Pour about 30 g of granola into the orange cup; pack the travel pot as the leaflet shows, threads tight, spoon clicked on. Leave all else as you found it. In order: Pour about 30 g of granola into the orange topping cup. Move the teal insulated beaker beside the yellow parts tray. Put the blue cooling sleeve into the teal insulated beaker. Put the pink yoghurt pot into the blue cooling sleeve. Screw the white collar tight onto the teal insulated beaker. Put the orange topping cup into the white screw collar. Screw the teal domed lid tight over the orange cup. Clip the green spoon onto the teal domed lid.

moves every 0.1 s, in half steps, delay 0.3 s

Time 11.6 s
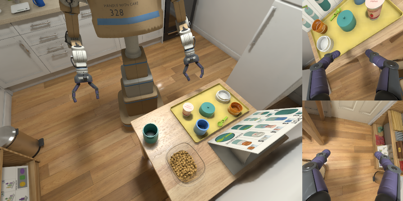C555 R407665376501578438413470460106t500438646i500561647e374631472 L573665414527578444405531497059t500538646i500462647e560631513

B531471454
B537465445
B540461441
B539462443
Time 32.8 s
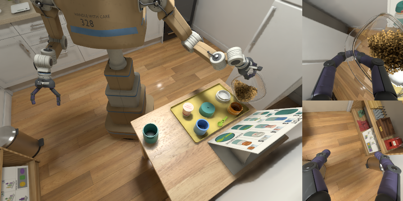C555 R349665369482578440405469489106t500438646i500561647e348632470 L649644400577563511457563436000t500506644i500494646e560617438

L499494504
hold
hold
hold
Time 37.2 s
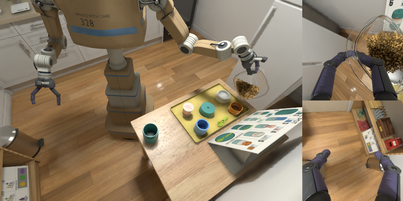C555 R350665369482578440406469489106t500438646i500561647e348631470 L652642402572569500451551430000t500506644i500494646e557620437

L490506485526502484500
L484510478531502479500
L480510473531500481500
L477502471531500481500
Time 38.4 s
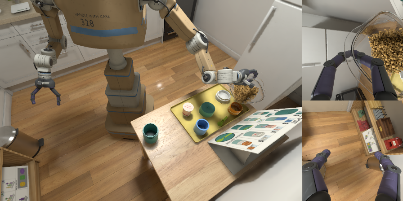C555 R350665369482578440406469489106t500438646i500561647e348631470 L643642388590530530477594474000t500506644i500494646e562609420

L534508560450502530500i500543464e552504611
L528506550454500527500e521516598
L525502543459500523500e500526577
L522496537465500520500e482530553
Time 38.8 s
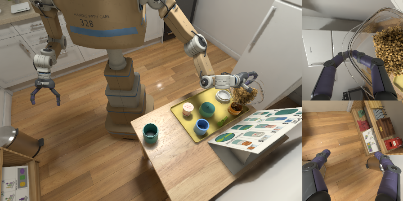C555 R349665369482578440405469489106t500438646i500561647e348631470 L643642388590531530476594475000t500505644i500494646e562609420

L517492534467498519500e475532534
L515486530466498517500
L512482526468500517500
L510480525468500517500
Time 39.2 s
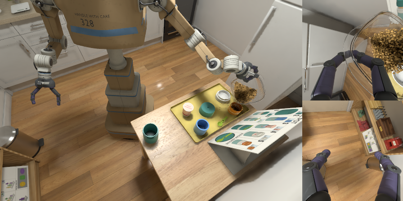C555 R349665369482578440405469489106t500438646i500561647e348631470 L648644396583554516460576449000t500505644i500494646e563614437

L505486517478500512500
hold
hold
L498494502500498500500
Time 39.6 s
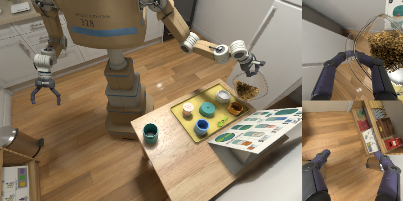C555 R350665369482578440406469489106t500438646i500561647e348632470 L651642401574567502451556433000t500506644i500494646e557619438

L498494502
hold
hold
hold
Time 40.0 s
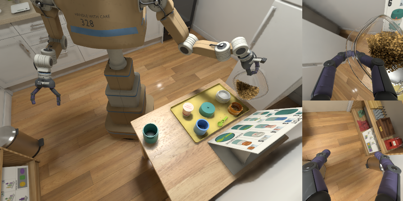C555 R350665369482578440406469489106t500438646i500561647e348632470 L652642402573568500451553431000t500506644i500494646e557620437

hold
hold
hold
hold
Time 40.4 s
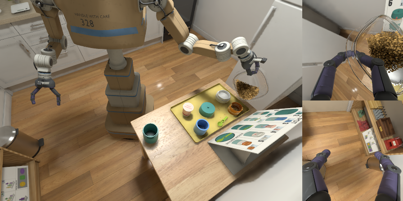C555 R350665369482578440406469489106t500438646i500561647e348632470 L652642402573568500451553431000t500506644i500494646e557620437

L495502497511500492500
L492508489526500484500
L487510480531498481500
L482508474531500481500
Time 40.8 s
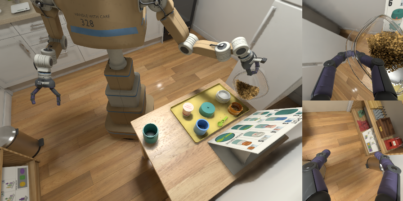C555 R350665369482578440406469489106t500438646i500561647e348632470 L652642402573568500451553431000t500506644i500494646e557620437

L479502471530500483500
L477496469531500481500
L472488464535500478500e510470434
L469484458541500475500t500473482e486482407
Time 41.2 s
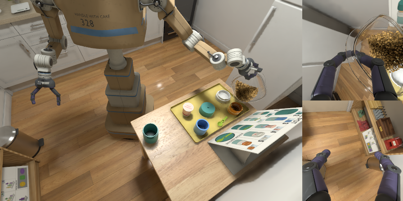C555 R350665369482578440406469489106t500438646i500561647e348632470 L650644398581557514459572444000t500506644i500494646e562615438

L466480451546500473500e459494389
L461482443554502469500e428502378
L476482465529502481500e455500432
L506496515487500508500e523496531
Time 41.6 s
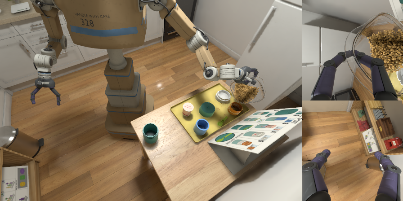C555 R350665369482578440405469489106t500438646i500561647e348631470 L645643390589537527473590466000t500506644i500494646e564609425

L529512556458500527500e562498600
L534510560452500528500e554500613
L528504548454500527500e528510601
L522500539459500525500e502522579
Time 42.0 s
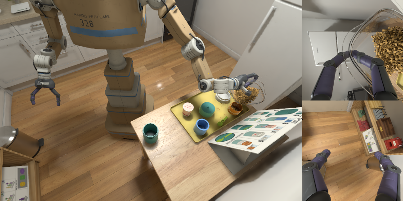C555 R349665368482578440405469489106t500438646i500561647e348631470 L641641385592523533482597482000t500505644i500494646e558609414

L520494535465500520500
L517490532466500517500
L514486528466500517500
L510482525469500519500
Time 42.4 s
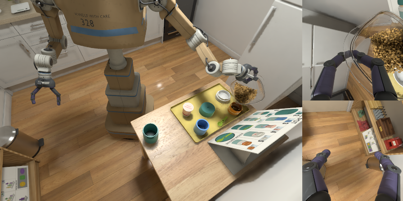C555 R350665369482578440406469489106t500438646i500561647e348632470 L647644394584550520463580452000t500505644i500494646e565611435

L507480519470498517500
L504484512481498509500
hold
hold
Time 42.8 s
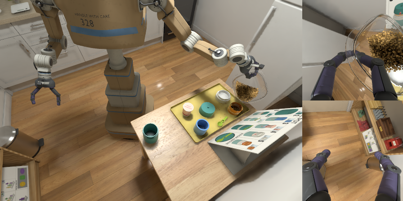C555 R350665369482578440405469489106t500438646i500561647e348631470 L651643399576565506453561436000t500506644i500494646e559618439

hold
hold
hold
hold
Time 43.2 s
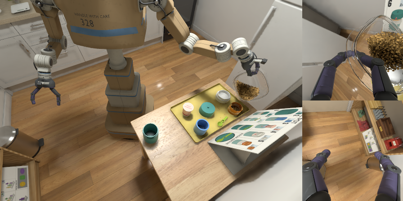C555 R350665369482578440406469489106t500438646i500561647e348631470 L651642401573568501451553431000t500506644i500494646e557619437

hold
hold
hold
hold
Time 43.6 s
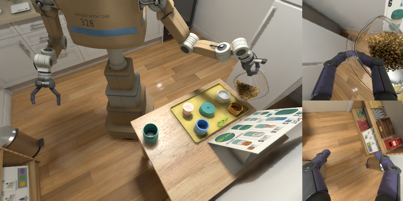C555 R350665369482578440406469489106t500438646i500561647e348631470 L651642401573568502452554431000t500506644i500494646e558619437

L505502517487502508500
L513508532474502514500
L516512540470502517500
L512510537472502516500
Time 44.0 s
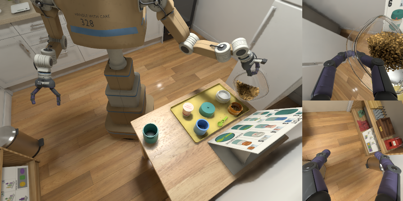C555 R350665369482578440406469489106t500438646i500561647e348631470 L651642401573568502452554431000t500506644i500494646e558619437

L489492518479500511500
L461472498484498504500
L435468474486494502500
L418476454484494504500
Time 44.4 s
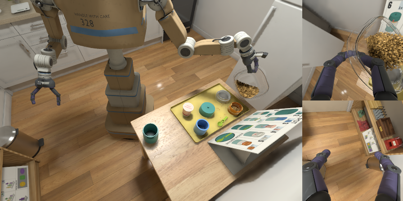C555 R350665369482578440406469489106t500438646i500561647e348631470 L655645407565575487445534423000t500506644i500494646e554620429

L413488445484494504500
L412496441483492505500
L413500437483492507500
L415502436483494507500
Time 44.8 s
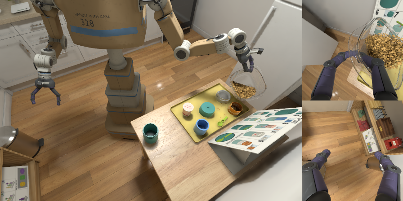C555 R349665369482578440405469489106t500438646i500561647e348632470 L642640402563575480447523419000t500506645i500494646e547625429

L411506435483494507500
L413508437481494507500
L413510435481494507500
L412512431481494507500
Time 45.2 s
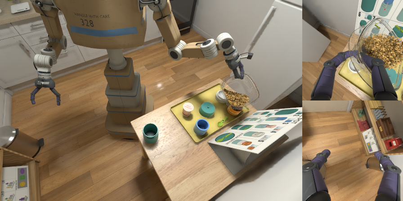C555 R349665369482578440405469489106t500438646i500561647e348631470 L624641388562574475451512414000t500506645i500494646e542629436

L415514434483494509500
L413514433483494509500
L415516434483496509500
L417518436481496509500
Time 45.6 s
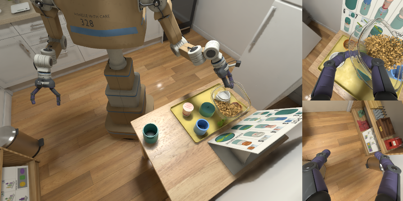C555 R349665369482578440405469489106t500438646i500561647e348631470 L607643374561573469455500411000t500506645i500494646e547627444

L415520434481494509500
L417520436483494509500
L419522434483494509500
L421526433483496511500e468510448
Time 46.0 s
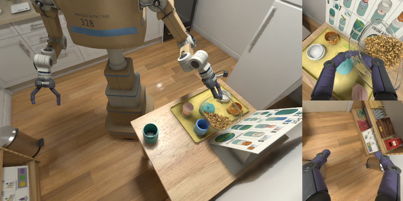C555 R349665369482578440406469489106t500438646i500561647e348631470 L590648359558572463459487410000t500506645i500494646e556621440

L421528433483496511500e452520451
L419530434481496511500e435526449
L423532433481496509500e420530454
L427536434483494509500e411530461
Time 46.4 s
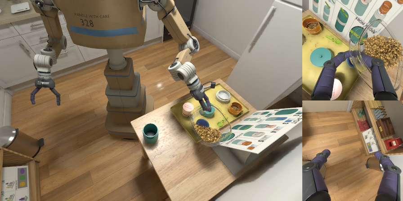C555 R349665369482578440406469489106t500438646i500561647e348631470 L574653344557571458465475410000t500506645i500494646e555619427

L431542434483494509500e408524466
L435548433481494509500e408516468
L443556434481496511500e406510468
L454562438483496511500e404500466
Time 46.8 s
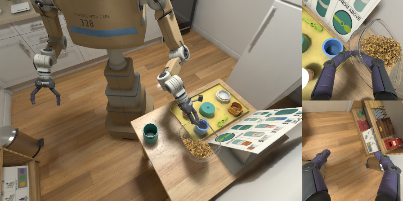C555 R349665369482578440405469489106t500438646i500561647e348631470 L558661329554570453470463412000t500506645i500494646e540624417

L466562453485498508500e418492466
L479552469489498506500e443486470
L490538487e464488479
L496524501494500503500e480496491
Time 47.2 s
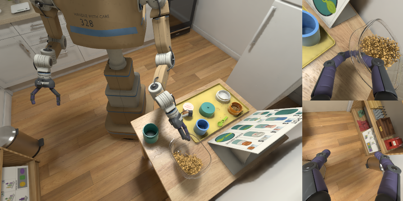C555 R349665369482578440405469489106t500438646i500561647e348631470 L547673314552568448477452415000t500506645i500494646e520626408

L499518504
L499516504
L501514504
L500508502e490492489
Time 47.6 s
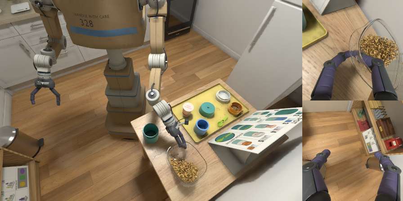C555 R349665369482578440405469489106t500438646i500561647e348631470 L544682309550567445480448417000t500506645i500494646e511623404

L500502502e490494489
Le495498495
L501498504
hold
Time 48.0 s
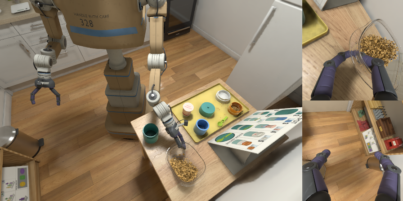C555 R349665369482578440405469489106t500438646i500561647e348631470 L544686309550567445480447418000t500506645i500494646e510622403

hold
L500496502500500500500t500476485i500537474
Lt500490495i500516492
Lt500501500i500499500
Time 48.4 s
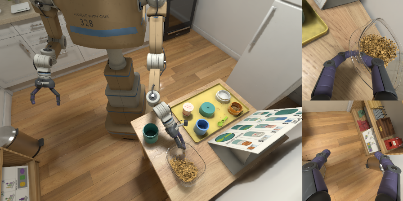C555 R349665369482578440405469489106t500438646i500561647e348631470 L544686309550567445480447418000t500506645i500494646e509622402

Lt500503500i500497500
Lt500504500i500496500
L501498504t500516500i500484500
Lt500520500i500479500
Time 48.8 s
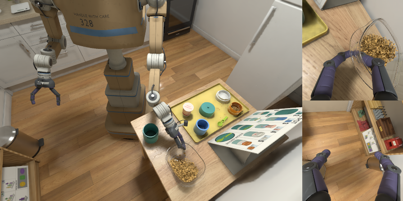C555 R349665369482578440405469489106t500438646i500561647e348631470 L544686309550567445479447418000t500508645i500493646e509622402

Lt500514500i500485500
Lt500505500i500493500
hold
L500494502t500505501i500494501
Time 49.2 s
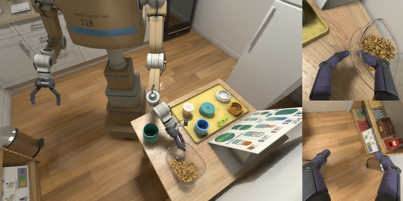C555 R349665369482578440405469489106t500438646i500561647e348631470 L544686309550567445480447418024t500522645i500481646e509622402

L491482509
L481468519i500495500
L473458522t500502500
L471456523
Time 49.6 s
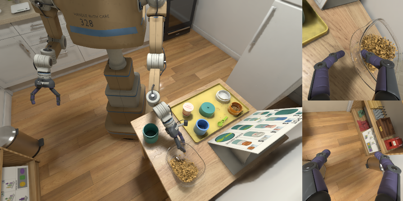C555 R349665369482578440405469489106t500438646i500561647e348631470 L544686309550567445480447418038t500528646i500473646e509622402

L473458522
L473460522
L473460522
L473460522e493504505
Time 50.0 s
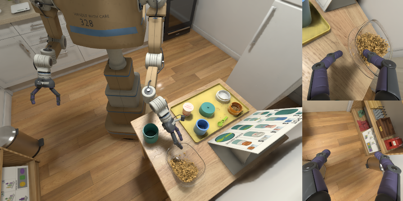C555 R349665369482578440405469489106t500438646i500561647e348631470 L539680313550567444480447418047t500532646i500468647e507626409

L484472515
hold
hold
hold
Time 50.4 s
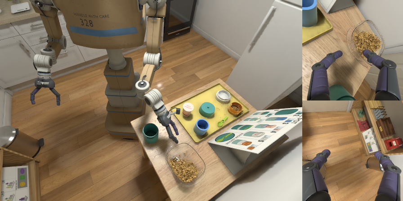C555 R349665369482578440405469489106t500438646i500561647e348631470 L532670318549567444479447418048t500532646i500468646e505628412

hold
hold
hold
hold
L502498502
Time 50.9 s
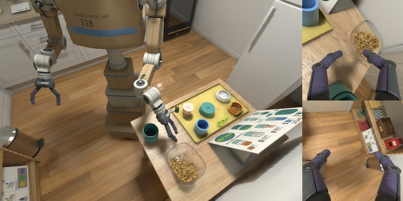C555 R349665369482578440405469489106t500438646i500561647e348631470 L532669319550567445480447418048t500532646i500468646e505628412

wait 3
L486492514513520494500t500511500i500489500
L470488527527540490500t500523500i500477500
L462488532530550487500t500527500i500472500
L464488530528552488500e537508517
L464488528526552488500e541506514
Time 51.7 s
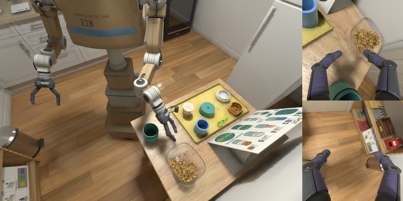C555 R349665369482578440405469489106t500438646i500561647e348631470 L530669320546569444470453417057t500537646i500464647e505629413

L462490528526554488500e540504512
L462490528522554488500t500501500e537504515
L462490530521556489500
L462490530519558489500
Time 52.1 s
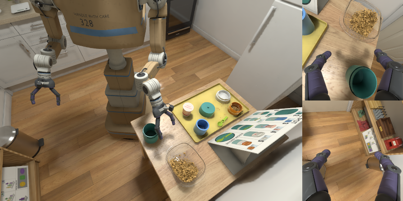C555 R349665369482578440405469489106t500438646i500561647e348631470 L521667326532577444436474428104t500561646i500440647e512631417

L462490528517558491500
L462492528515558490500
L460496528511558490500
L459500525509558491500
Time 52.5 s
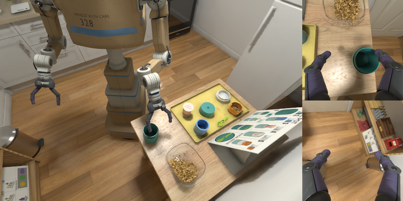C555 R349665369482578440405469489106t500438646i500561647e348631470 L512666332516583446410490458106t500561646i500439647e519632421

L465506520507554493500
L478504512503534495500
hold
hold
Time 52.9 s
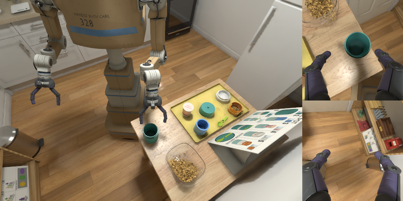C555 R349665369482578440405469489106t500438646i500561647e348631470 L503666337500586450400499499106t500561646i500439647e513634428

hold
L502520488500500502500
L500540476
L496542476
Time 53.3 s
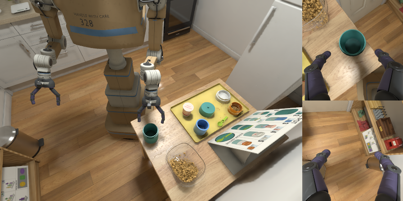C555 R349665369482578440405469489106t500438646i500561647e348631470 L501667338496587451400500509106t500561646i500439647e508635430

L499534482
L500530486
L500526488
L500526486
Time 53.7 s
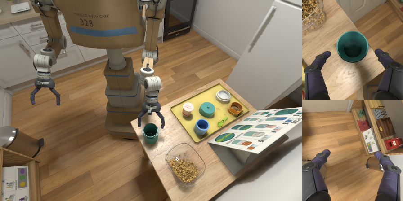C555 R349665369482578440405469489106t500438646i500561647e348631470 L501674334495587451400499509106t500561646i500439647e500634428

L500524486e498496488
L499514492e503500493
hold
hold
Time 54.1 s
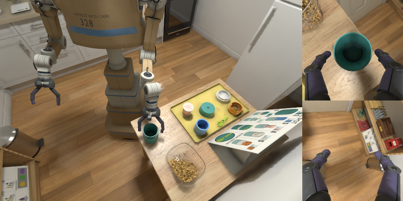C555 R349665369482578440405469489106t500438646i500561647e348631470 L501681330495587451400499509106t500561646i500439647e497632426

Lt500493500i500506500
Lt500487500i500512500
Li500512500
Li500511500
Lt500503500i500505500
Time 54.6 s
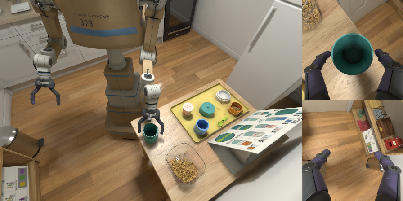C555 R349665369482578440405469489106t500438646i500561647e348631470 L501682329495587451400500509104t500560646i500440647e497632425

L502498502t500501500i500511500
Lt500484500i500532496
Lt500468497i500551487
Lt500463495i500552484
